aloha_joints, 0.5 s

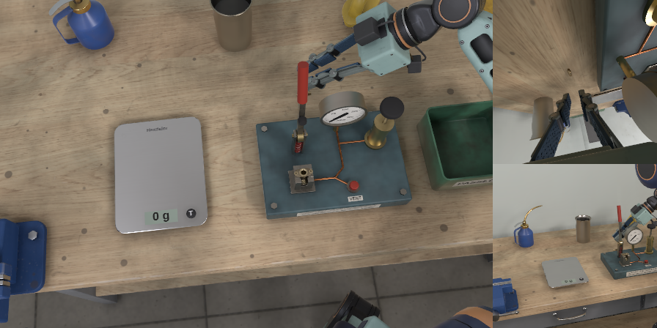R joints -1 90 110 76 -57 80 -52, 367 508 79, -48 56 -68, -75 -66 0, 22. Torso joints 269. Camera -57 280 889, 25 24 -94, 63 -78 -3
[-0.017, 1.566, 1.914, 1.325, -0.996, 1.390, -0.905, 0.16, 0.269]

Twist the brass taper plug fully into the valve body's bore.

[0.022, 1.645, 1.885, 1.351, -1.031, 1.373, -0.969, 0.16, 0.267]
